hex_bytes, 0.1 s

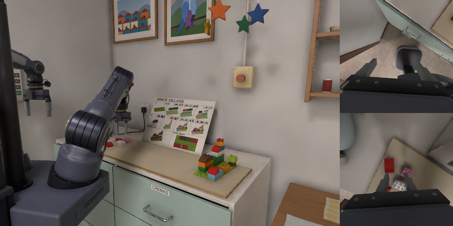R -285 331 1258, 0 100 0, 100 0 -4, 40. L -647 188 1061, 0 100 0, 98 0 -21, 110. Base. Camera 400, 0 17 99, 100 0 0

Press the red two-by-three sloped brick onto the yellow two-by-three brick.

84D7B082C8007FC7E4A1D800800800800800800000800800800
